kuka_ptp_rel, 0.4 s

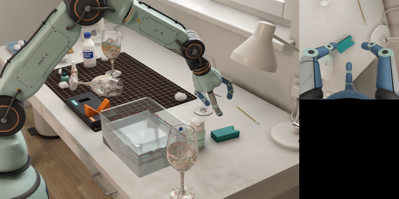R joints 14 27 86 11 31 44, 621 -143 131, 43 -4 -90, 36 -91 22, 71, tips 0 -44 146, 38 22 147, -38 21 147. Torso joints 159. Base. Camera -274 -1229 878, 45 77 -46, 86 -52 -3

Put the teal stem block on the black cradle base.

PTP_REL {A1 0.05, A2 10.67, A3 -10.35, A4 -0.51, A5 -2.72, A6 1.10}
GRIP(70.9)
